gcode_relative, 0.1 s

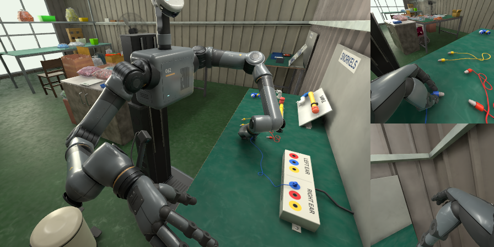R 557 -455 243, 69 50 -52, 70 -64 32, 96, tips 17 -13 122, 29 106 123, 6 107 125, -18 107 121. L 462 210 14, 25 48 -84, 96 -23 16, 0, tips 16 -33 123, 24 -56 125, 6 -43 72, -13 -40 64. Base. Camera 651 -610 559, -53 67 -51, 79 62 0

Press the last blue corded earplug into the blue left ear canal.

T2 G91 G1 X0.0 Y0.0 Z0.0 A0.0 B0.0 C0.0 S0.3
T2 M100 (index) 0.0 -1.2 1.0
